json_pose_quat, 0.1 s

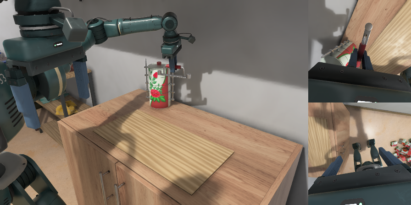R 352 17 384, 0 0 -100, 0 -100 0, 110. L 323 685 253, 0 21 -98, -3 -98 -21, 14. Base. Camera 656 -242 553, -38 82 -43, 91 41 -3
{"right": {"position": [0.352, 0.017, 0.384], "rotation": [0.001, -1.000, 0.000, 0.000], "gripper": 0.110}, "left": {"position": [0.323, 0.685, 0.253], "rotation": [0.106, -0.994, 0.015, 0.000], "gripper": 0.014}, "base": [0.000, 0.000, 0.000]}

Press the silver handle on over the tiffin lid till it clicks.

{"right": {"position": [0.352, 0.017, 0.383]}, "left": {"position": [0.290, 0.718, 0.281], "rotation": [0.110, -0.994, -0.011, 0.002], "gripper": 0.000}}
